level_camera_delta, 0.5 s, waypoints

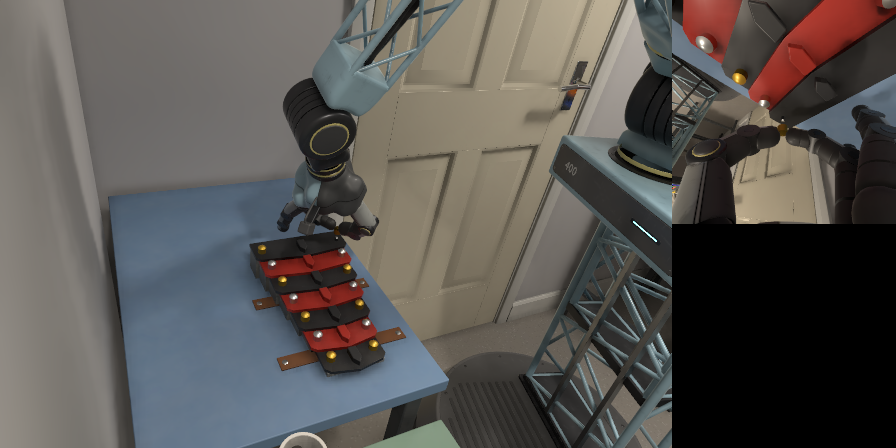R 57 477 732, 19 89 42, -91 0 42, 6, tips 0 -17 158, 30 97 175, 0 12 161, -30 97 175. Camera 555, 6 54 84, 99 -11 0

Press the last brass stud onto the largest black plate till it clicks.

R500514500500498500494t500504498i500499501m500494497r500500500
